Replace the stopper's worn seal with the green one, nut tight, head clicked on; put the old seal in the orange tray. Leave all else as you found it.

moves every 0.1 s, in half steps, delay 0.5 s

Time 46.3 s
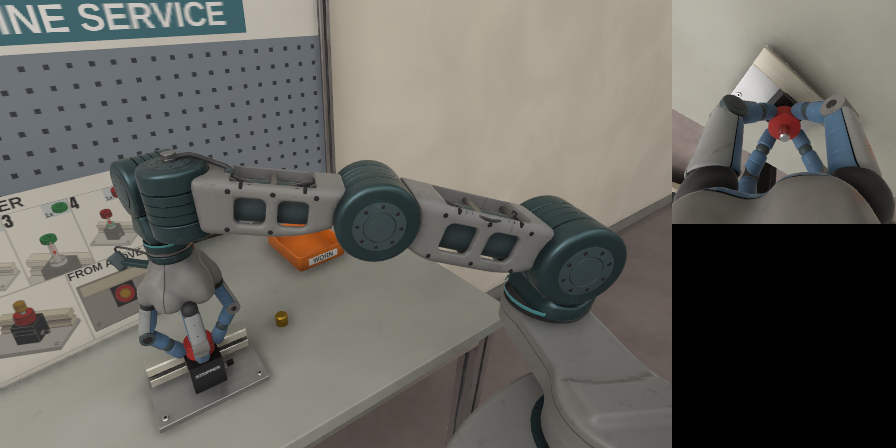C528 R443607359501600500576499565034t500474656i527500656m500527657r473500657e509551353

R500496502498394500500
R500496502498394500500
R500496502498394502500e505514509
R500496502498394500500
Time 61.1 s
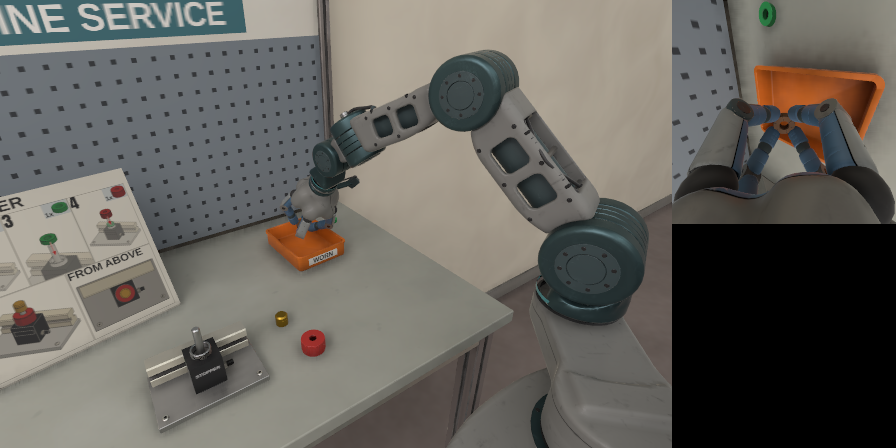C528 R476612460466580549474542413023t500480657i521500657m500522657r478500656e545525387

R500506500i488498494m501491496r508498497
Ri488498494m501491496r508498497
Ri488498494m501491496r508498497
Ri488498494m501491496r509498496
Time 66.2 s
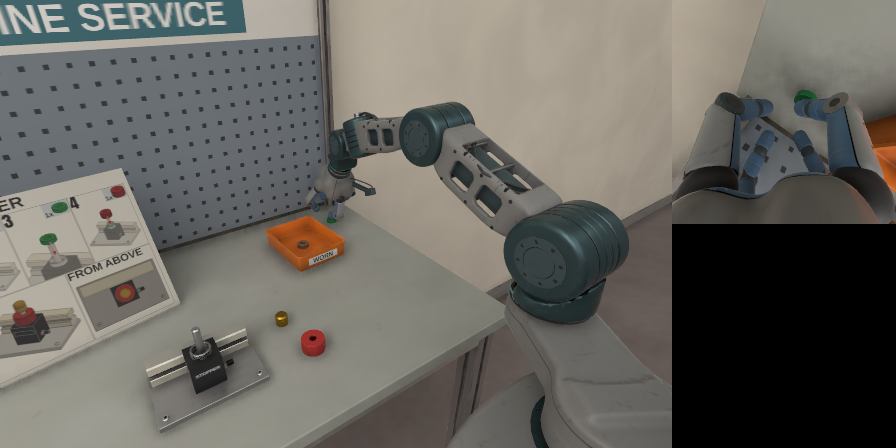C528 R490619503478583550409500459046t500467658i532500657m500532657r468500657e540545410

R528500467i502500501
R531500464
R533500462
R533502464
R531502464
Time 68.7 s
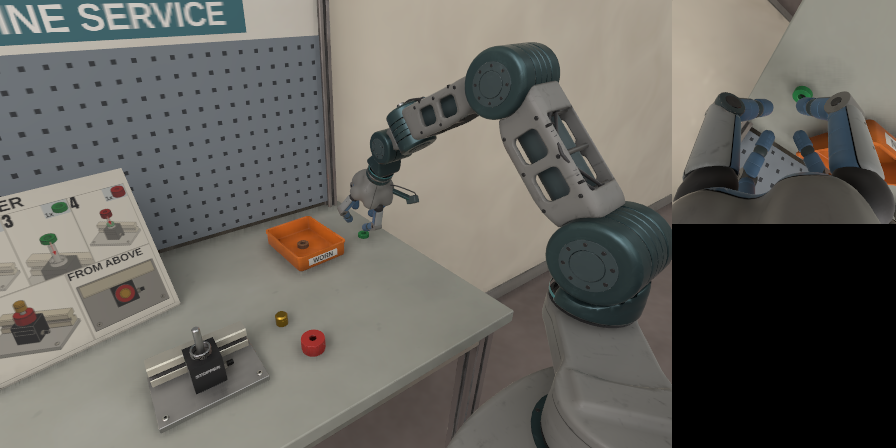C528 R513614476480587544409500459046t500467658i535500658m500532657r468500657e560522394

R497520504470500486500
R500516502475500489500
R502512502481500491500
R500508500
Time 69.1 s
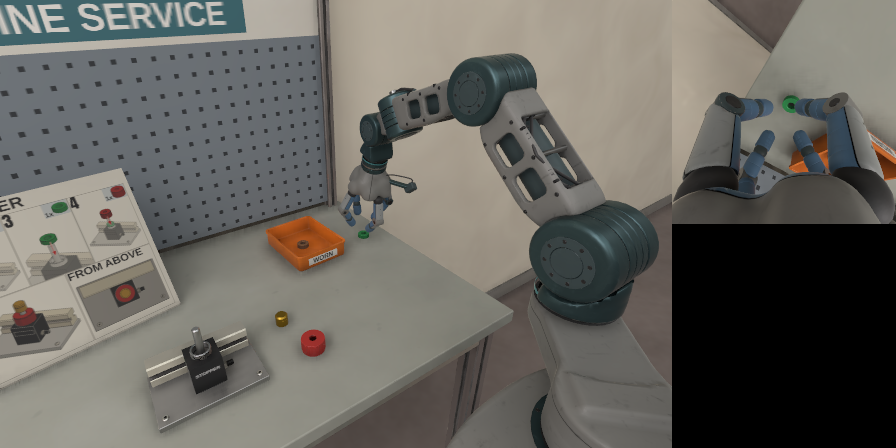C528 R514617474490597520409500459046t500467658i533500658m500532657r468500657e554529402

R500504500496500497500
hold
hold
Rt500501500i498500500r501500500
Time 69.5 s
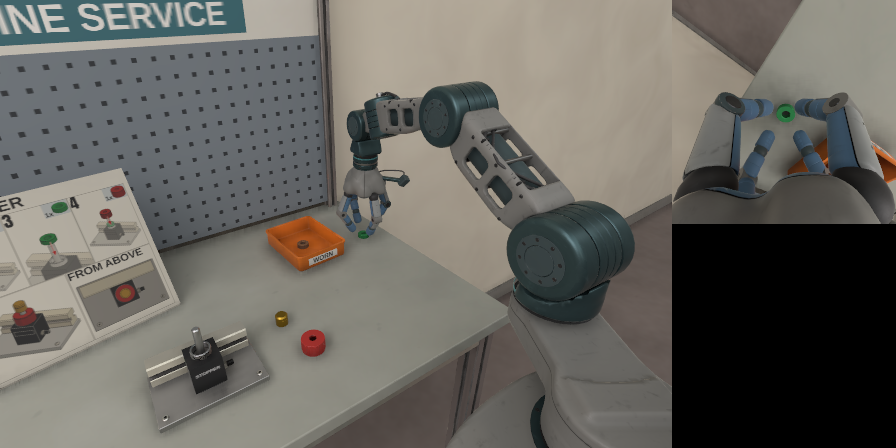C528 R514620474499600501409500459046t500467658i533500658m500532657r468500657e547539411

R498502500t500502499i495500498m500498499r503500499
R498506498t500506498i491500497m500493498r508500497
R498510498t500502500i496500499m500498500r503500499
R500510500t500504499i494500498m500494498r506500498
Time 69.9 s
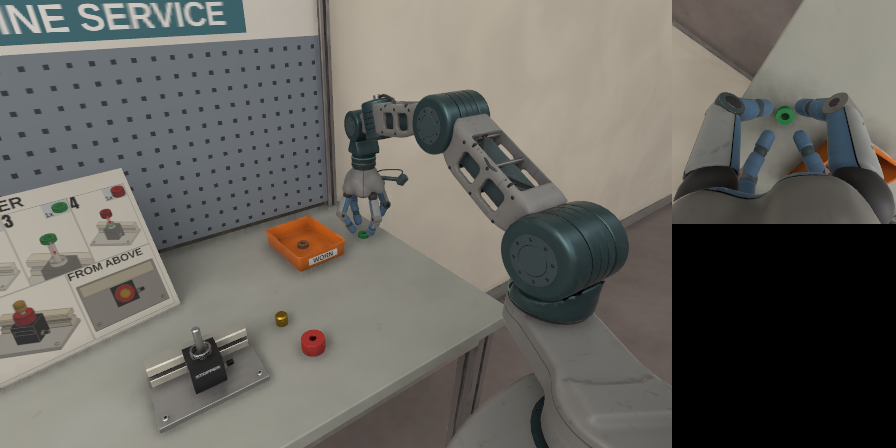C528 R514620474500600500409500459046t500467658i533500658m500532657r468500657e546540411

R500510500t500498501i503500501m500502501r497500501
R500510500r497500502
R500510498t500498501i505500502
R500510500m500501501
R500510500
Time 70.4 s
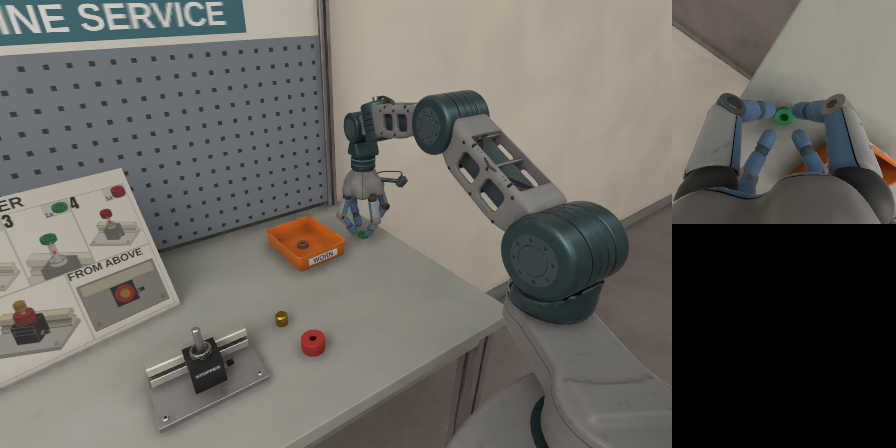C528 R514622474500600500409500459038t500471657i526500656m500529656r472500656e545541412

R500508500
R500506498
R500500500
hold
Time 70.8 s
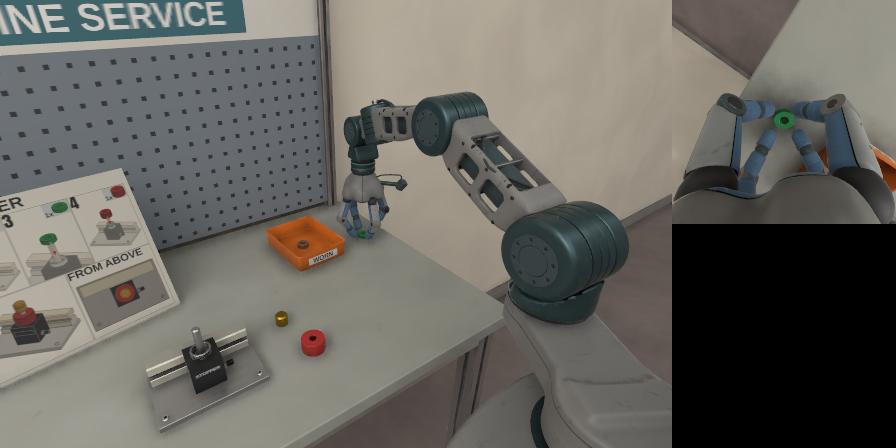C528 R514624474500600500409500459041t500470657i529500657m500530657r470500657e545542412

hold
hold
hold
hold
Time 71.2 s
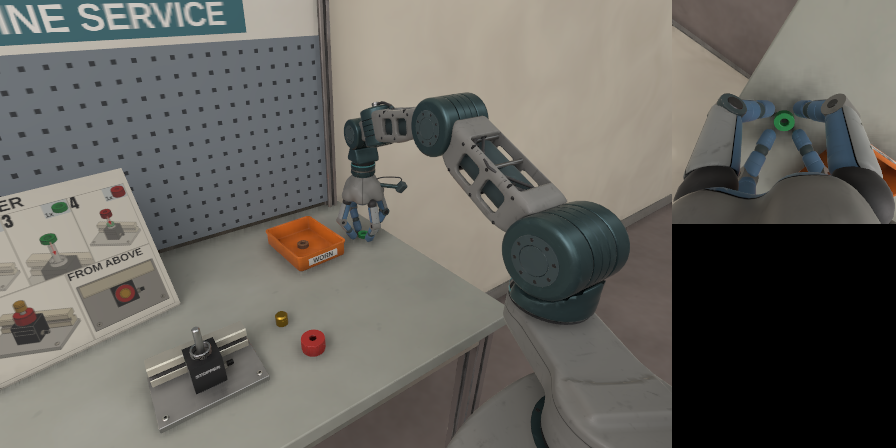C528 R513625474500600500409500459041t500470657i530500657m500530657r470500657e545542412

Rt500505500i495500500m500496500r505500500
hold
Rt500505500i495500500m500496500r505500500
Rt500505500i495500500m500496500r505500500
Rt500505500i495500500m500496500r505500500
Rt500505500i495500500m500496500r505500500
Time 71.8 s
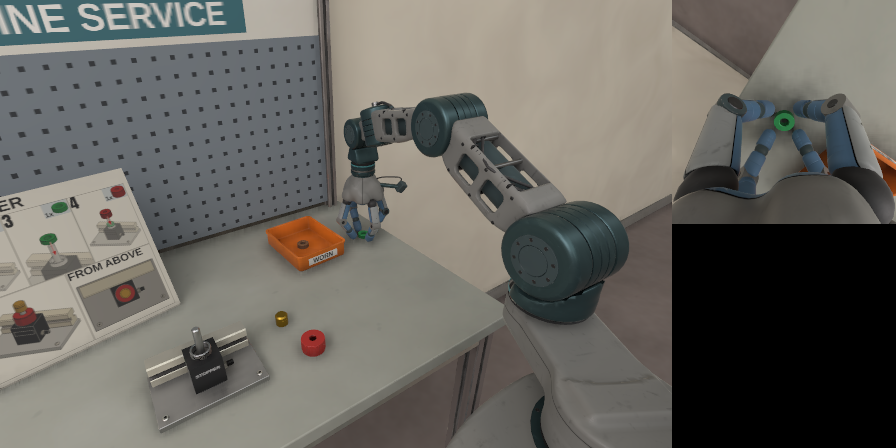C528 R513625474500600500409500459040t500471657i529500658m500529657r470500658e545542412

Rt500505500i495500500m500496500r505500500
Rt500502499i497500499m500498499r503500499
Rt500504497i492500496m500493497r508500496
hold
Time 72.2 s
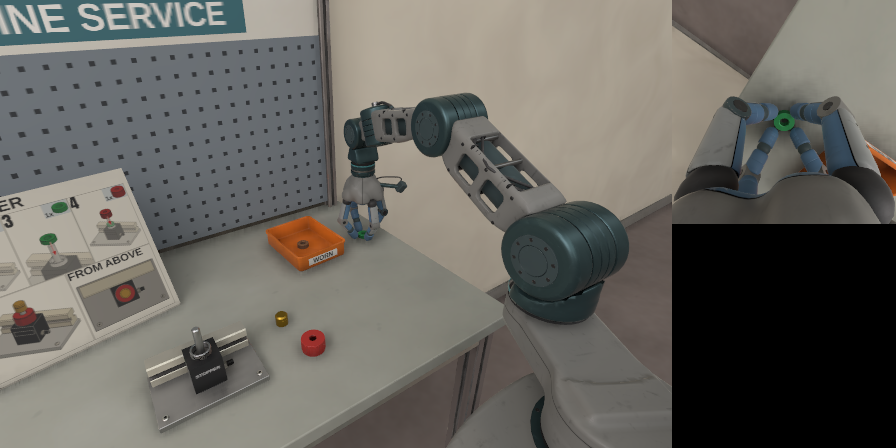C528 R513625474500600500409500459028t500478657i523500658m500524657r477500658e545542412

Rt500504498
hold
hold
R500480500
R500458498
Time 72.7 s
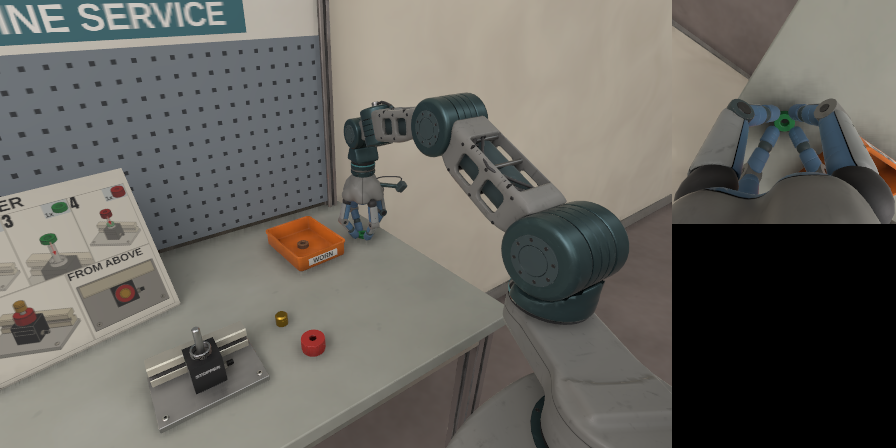C528 R513625474500600500409500459025t500479657i521500658m500523657r478500658e545542412

R502432488504500503500
R501420474506500503500
R505422450515500508500
R504438426526500514500
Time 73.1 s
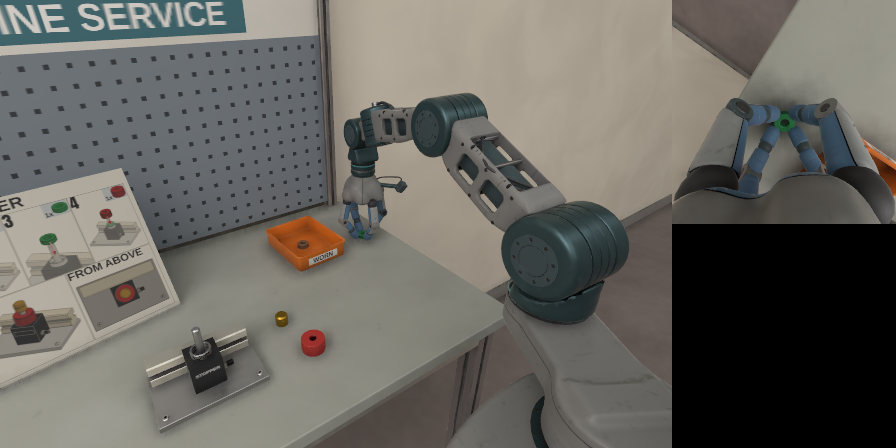C528 R514624474500600500409500459024t500479657i521500657m500523657r478500657e545541412

R508446406532500516500
R507452398534500517500
R498460395534500515500
R490464394532500514500
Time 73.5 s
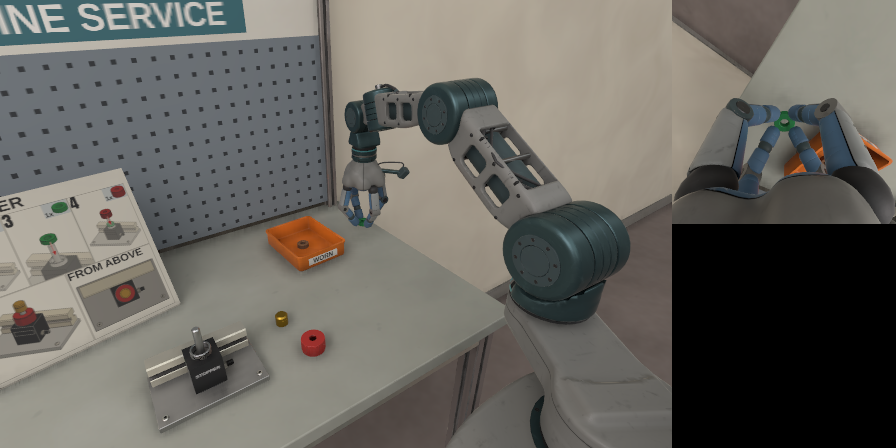C528 R514610470498600504409500459024t500480657i521500657m500523657r478500657e550529403

R475470396523500511500
R465476401511500506500
R448484406498500500500
R437490409487500494500
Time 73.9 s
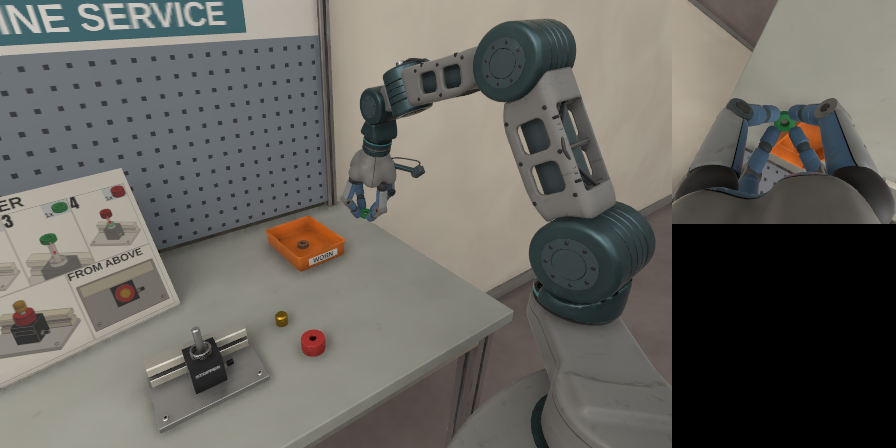C528 R515599452486595528409499459024t500480657i521500657m500523657r478500657e566510377

R429494414483500490500
R422498417483500490500
R420500419483500492500
R420502421483500492500
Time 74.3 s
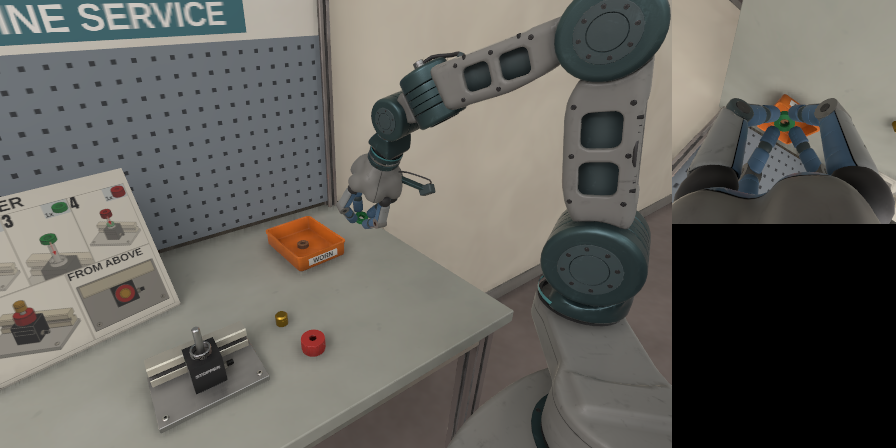C528 R509592430479588542409498459024t500480657i521500657m500523657r478500657e574506363

R421500423483498492500
R421500423485498492500
R421500423485500494500
R421500423485500494500e428516497
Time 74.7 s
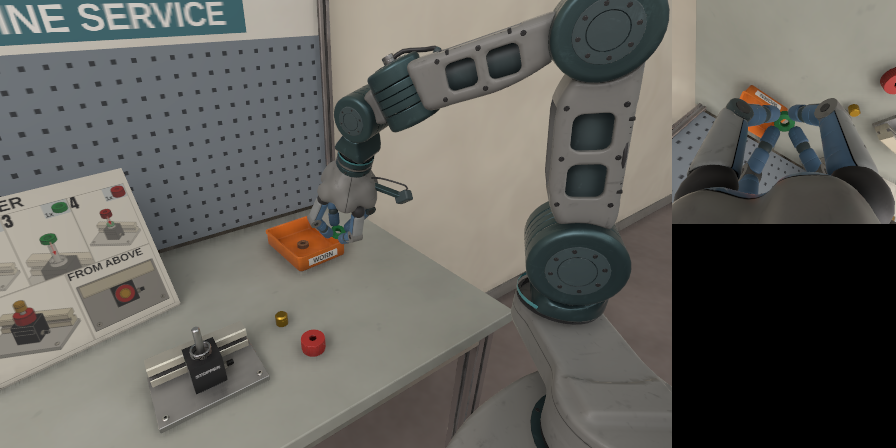C528 R494591412484593533409499459024t500480657i521500657m500523657r478500657e563506362

R421500423485500494500e426518494
R421500423487500494500e425520490
R421500423487500494500
R421502423485498494500
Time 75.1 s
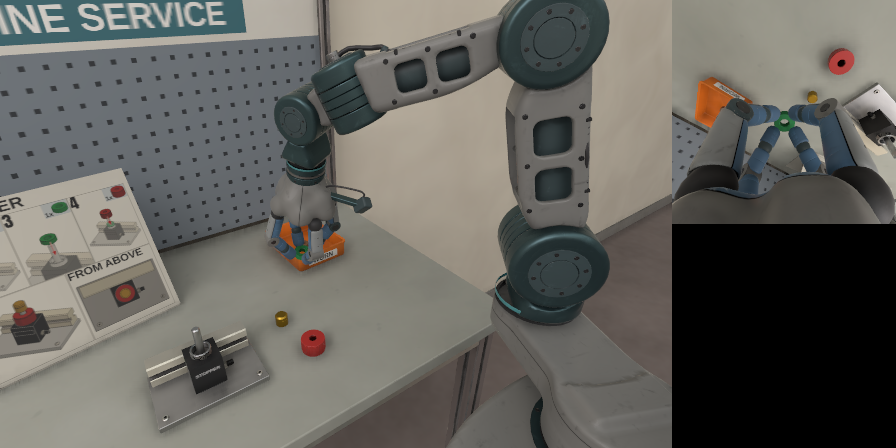C528 R478591395490597522409500459024t500480657i521500657m500523657r478500657e548507361

R423502425485498494500
R427504430487500494500
R448514449490500497500
R472526470494500499500
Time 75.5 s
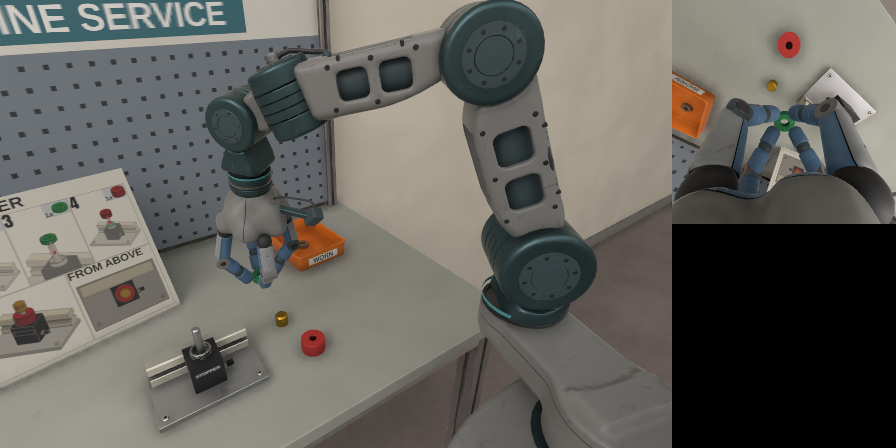C528 R461591378495599512409500459024t500480657i521500657m500523657r478500657e531512359

R489520489496500501500
R496508497
hold
hold
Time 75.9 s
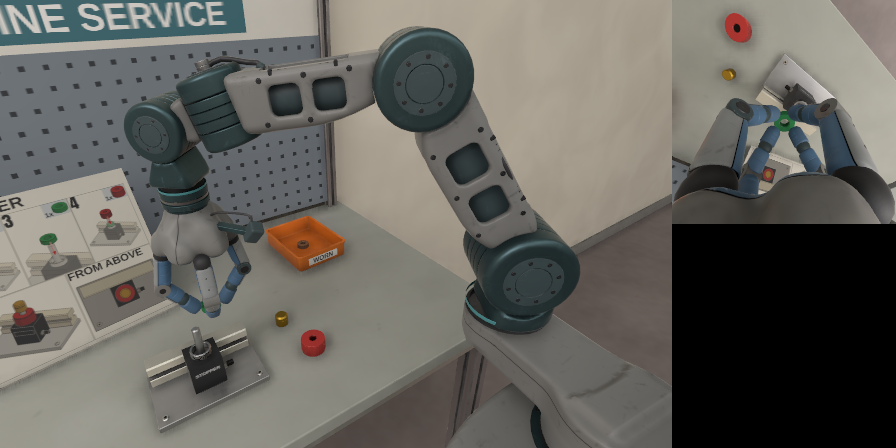C528 R445592362500600502409501459024t500480657i521500657m500523657r478500657e516517356

hold
hold
R500504500
R500508500
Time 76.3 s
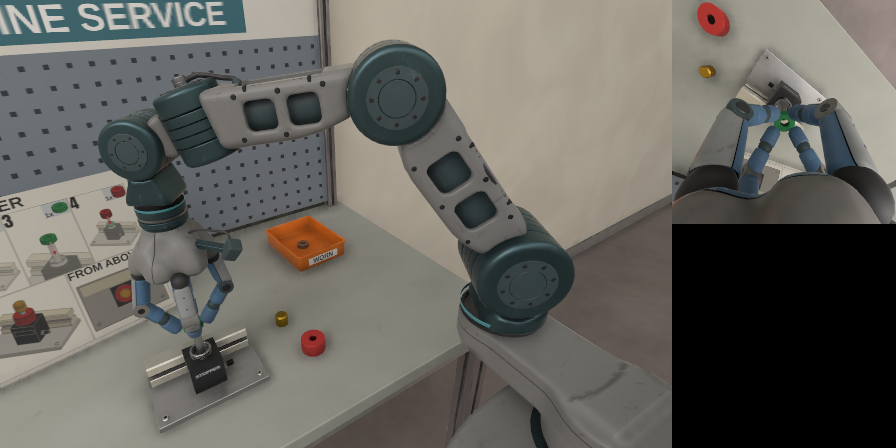C528 R443595359500600500409500459024t500480657i521500657m500523657r478500657e514518356

R500510500
R500510500
R502510500
R502512500
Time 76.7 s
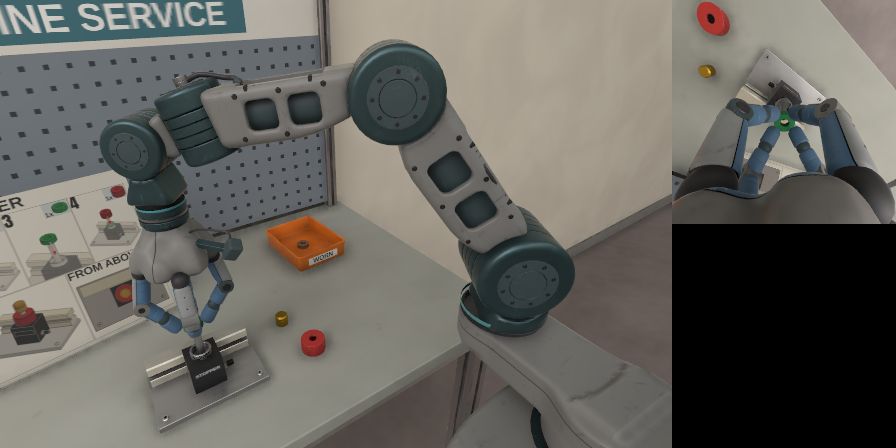C528 R443596359500600500409500459024t500480657i521500657m500523657r478500657e514518356

R500512500
R500510500
R500510500
R500510500
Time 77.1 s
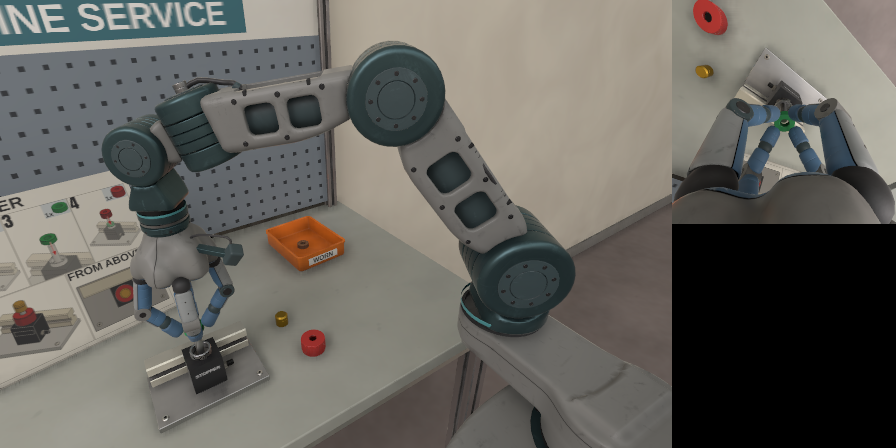C528 R443598359500600500409500459024t500480657i521500657m500523657r478500657e514518356

R500510500
R500510500t500503499m500493497
R500510500
R500510500
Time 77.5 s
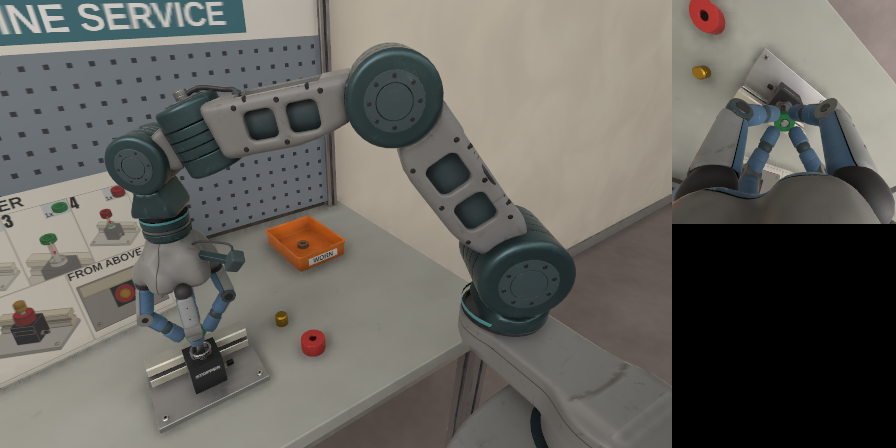C528 R443600359500600500409500459024t500480657i521500657m500523657r478500657e513519356

R500510500
R502510500
R502510500
R500510500
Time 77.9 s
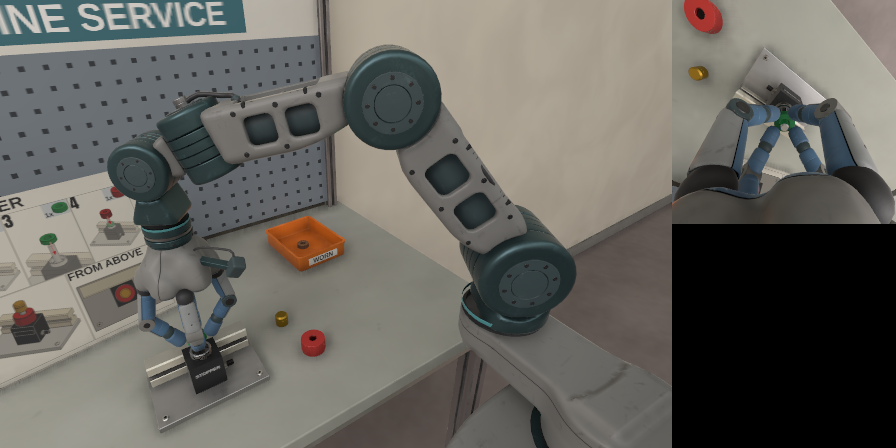C528 R443602359500600500409500459024t500479657i521500657m500523657r478500657e513519356

R500510500
R500510500
R500506500
hold
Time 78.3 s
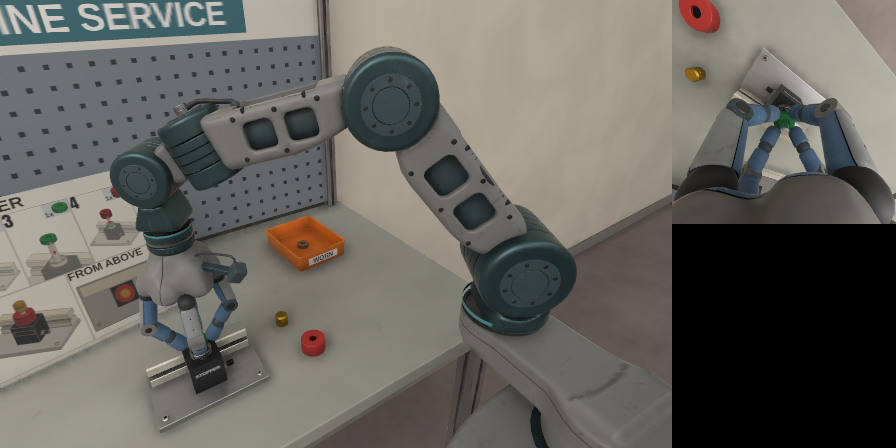C528 R443605359500600500409500459024t500479657i521500657m500522657r478500657e513520357

R500500500
hold
Rt500502500i494500498m500495498r505500498
Rt500501500i498500499m500498499r502500499
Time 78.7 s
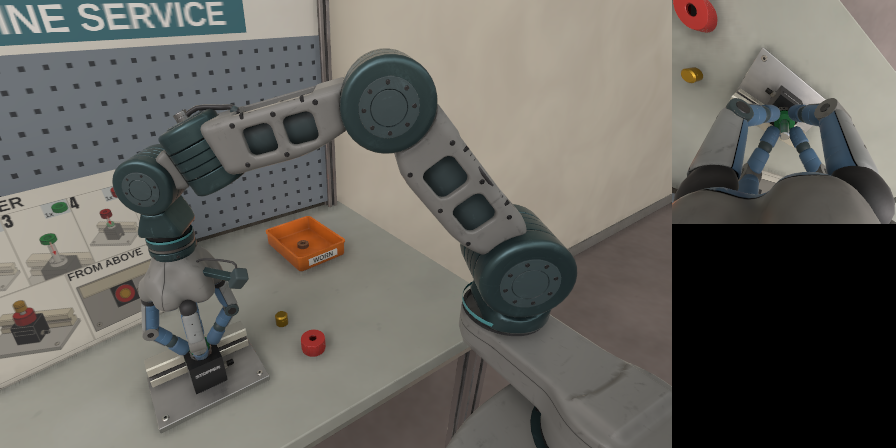C528 R443607359500600500409500459024t500479657i521500657m500522657r478500657e512520357

Rt500499500i501500500m500501500r499500500
Rt500497500i503500500m500503500r497500500
Rt500495500i505500500m500505500r495500500
Rt500484500i516500500m500516500r485500500
Ri514500500m500513500
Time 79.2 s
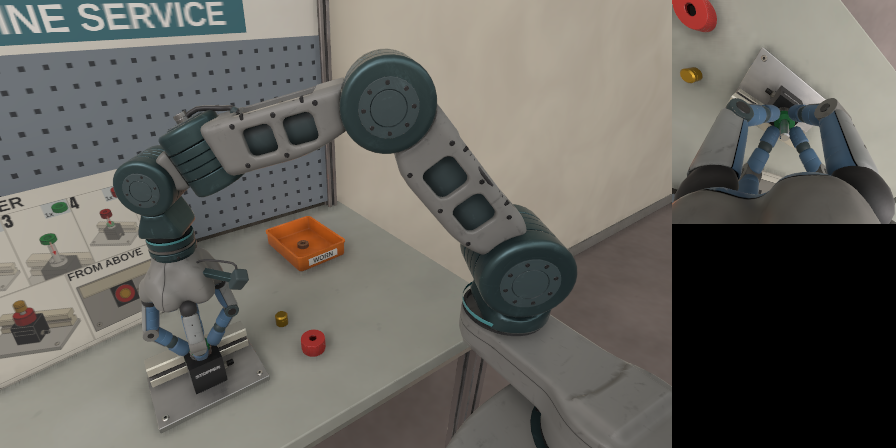C528 R443607360500600500409500459025t500479658i522500658m500523657r478500657e512520357

hold
hold
hold
R500498500
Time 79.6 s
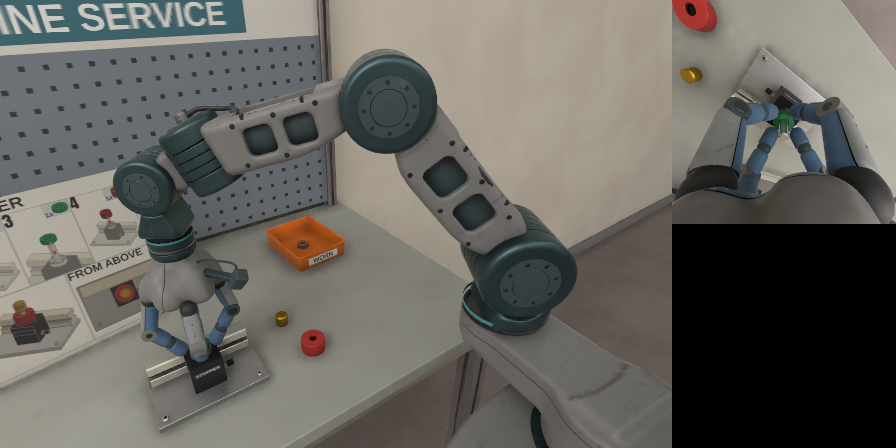C528 R443607359500600500409500459037t500472658i527500658m500529657r472500658e512520357

R500484500
R500464500
R502444500
R504436503
R523446509500490498500
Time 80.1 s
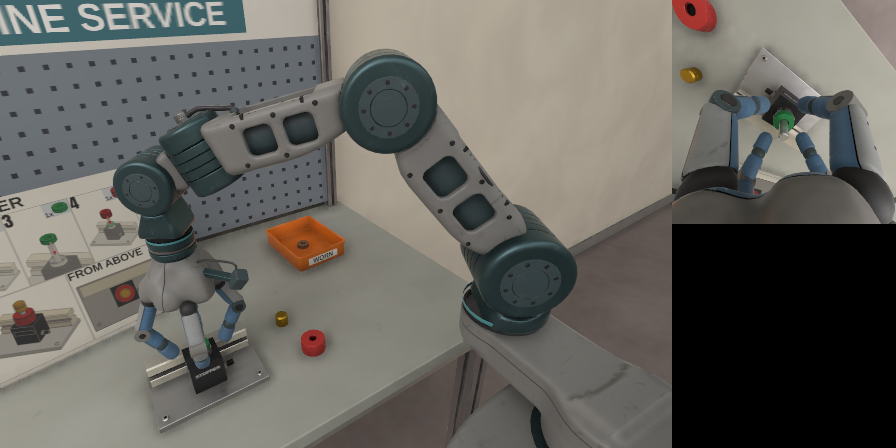C528 R443607359500600500409500459057t500462658i538500658m500538657r462500658e512520357

R548466518500478498500
R571484527500470500500
R583494531500464500500
R585498531500462500500
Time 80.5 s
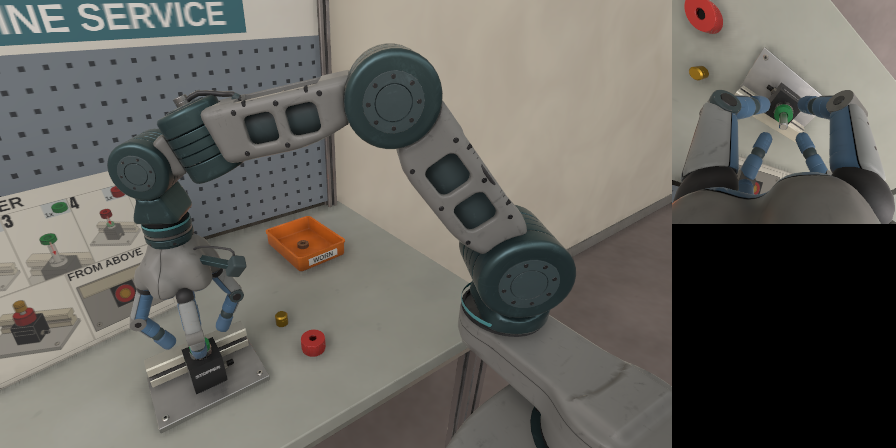C528 R443598360499600500409499459057t500462658i538500658m500538657r462500658e515518356

R585502531500462498500
R579508530500462498500
R571516527498460498500
R561526524498460498500
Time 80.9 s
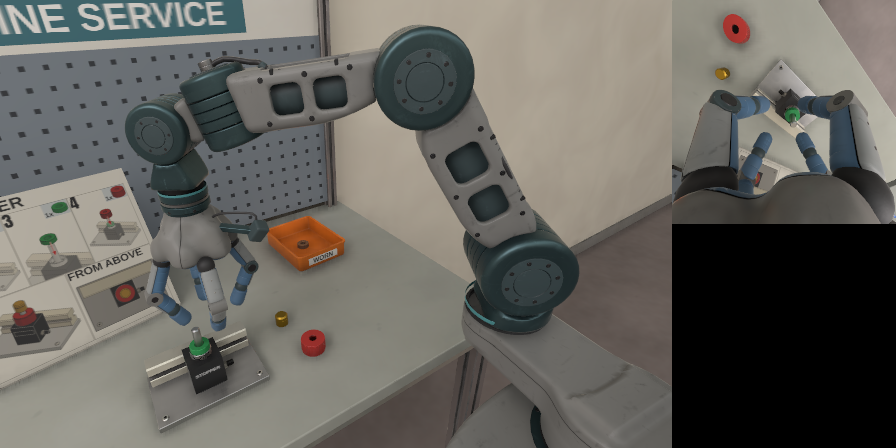C528 R454592364499600500417499444057t500462658i538500658m500538657r462500658e527513359

R554534521500462500500
R544546516500462500500
R535556513500462500500
R521564509500464500500
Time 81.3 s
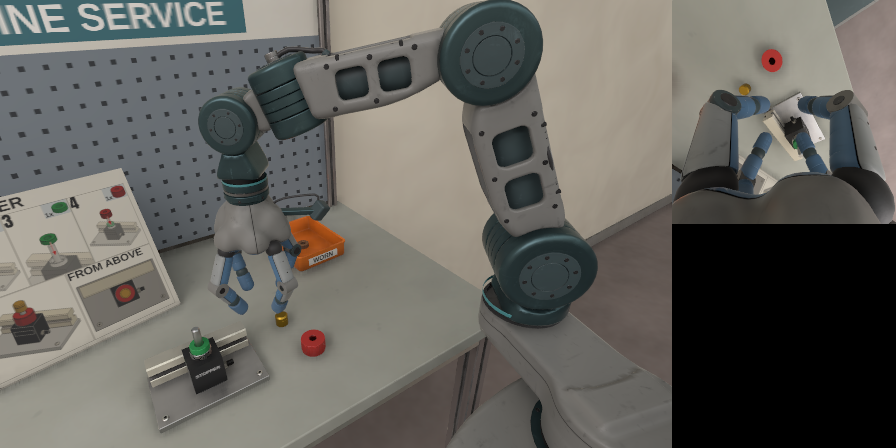C528 R471593371499600500437500423057t500462658i538500658m500538657r462500658e542509362

R514566504500466500500
R506556501500474500500
R504540501500484500500e489516507
R502520500500492500500e496510503
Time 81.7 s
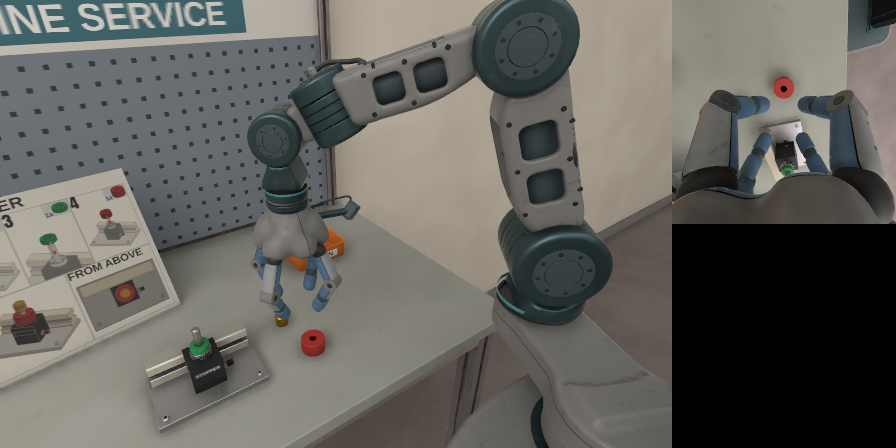C528 R482601375500600500461500408057t500462658i538500658m500538657r462500658e548509363

hold
R498500500
hold
R500500500
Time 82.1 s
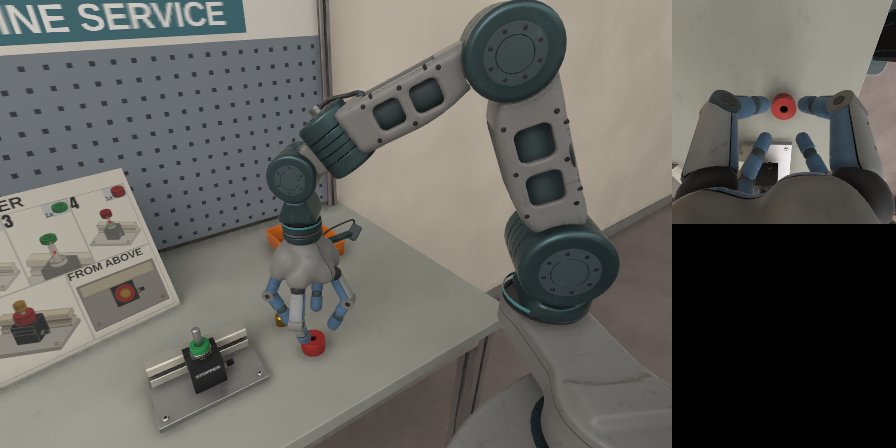C528 R485614376500600500483500401057t500462658i538500658m500538657r462500658e545511365

R502514500
R502530500
R502538502
R502536502
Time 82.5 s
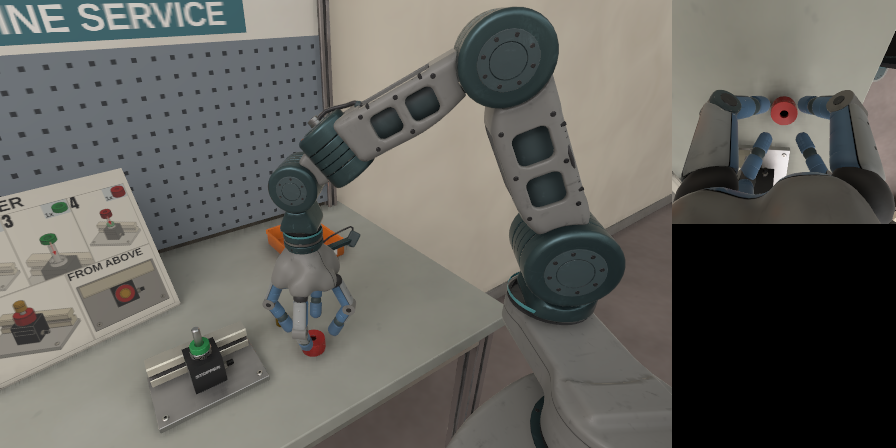C528 R485616376500600500485500401057t500462658i538500658m500538657r462500658e544512365

R502522500
hold
hold
hold
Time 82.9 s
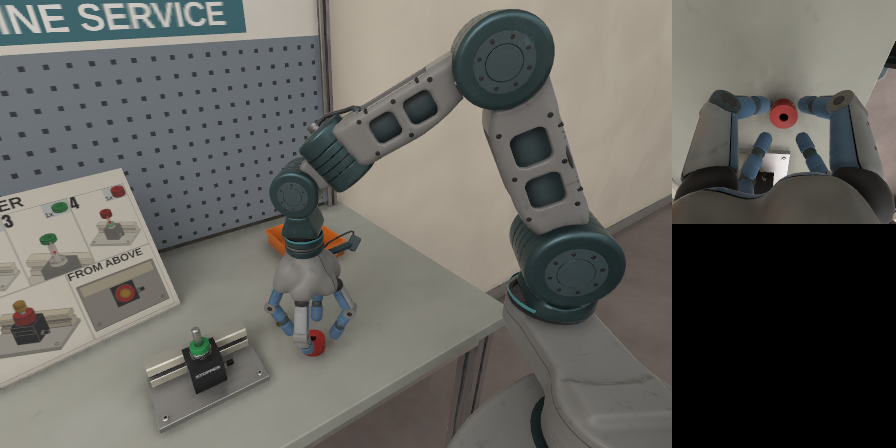C528 R485620376500600500485500401057t500462658i538500658m500538657r462500658e542513365

Rt500505500i494500500m500496500r505500500
Rt500512500i487500500m500489500r513500500
Rt500512500i487500500m500489500
Rt500506500i494500500m500489501r508500500
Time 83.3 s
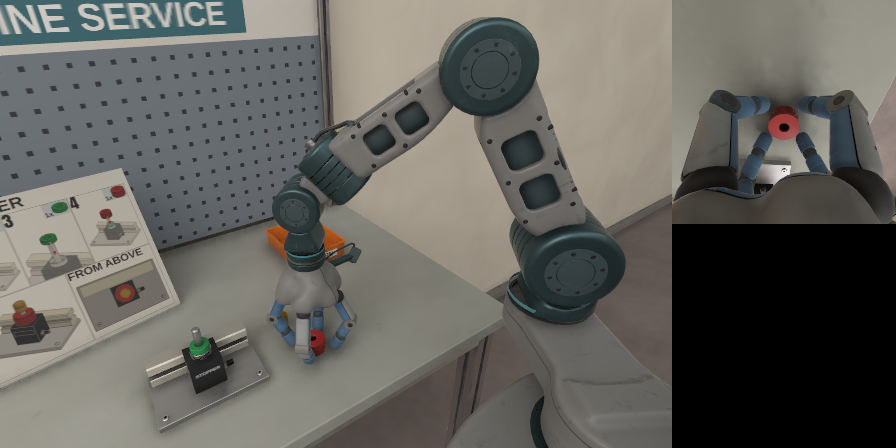C528 R485624376500600500485500401057t500462658i538500658m500538657r462500658e541514366

Rt500503499m500499500r501500499
Rt500511495i482500492m500484493r518500492
Rt500523488i465500480m500468481r535500480
Rt500531481i454500467m500455468r546500468
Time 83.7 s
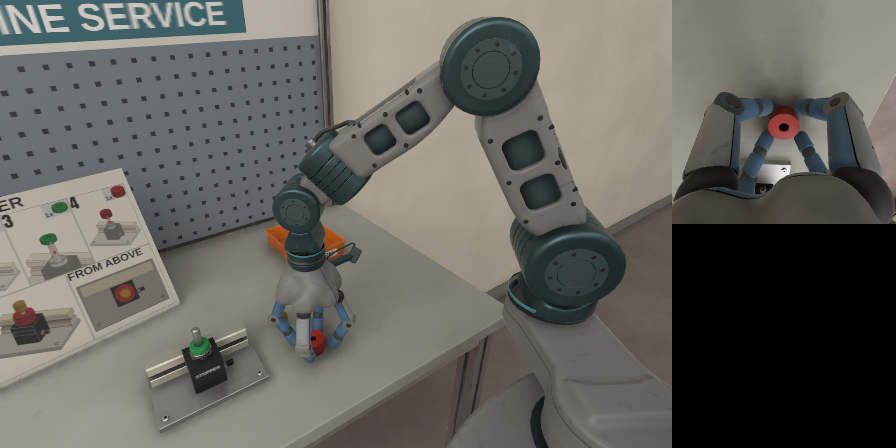C528 R485624376500600500485500401040t500471658i529500658m500530657r470500658e541514366

R500498500i454500466r546500467
R500486500502496500500m500456468
R500468500502488500500
R498442500500478500500
